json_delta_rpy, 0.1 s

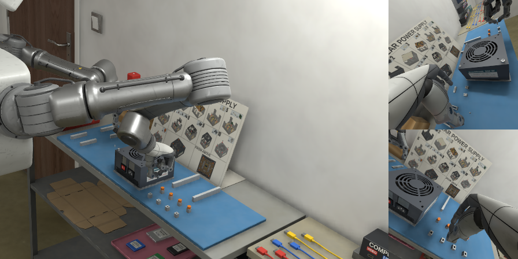R 518 -161 106, 7 3 -100, 100 -1 7, 0, tips 18 43 122, 19 60 124, 7 48 68, -11 46 60. L 638 167 108, 0 0 -100, -63 78 0, 54, tips 11 -3 134, 16 -99 135, 7 -47 80, -11 -44 71. Base. Camera -435 -1270 922, 64 65 -41, 74 -67 9

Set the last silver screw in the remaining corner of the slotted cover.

{"right": {"position": {"x": 1.2, "y": 20.8, "z": 7.1}, "rotation": {"roll": 0.5, "pitch": -0.7, "yaw": 0.0}}}
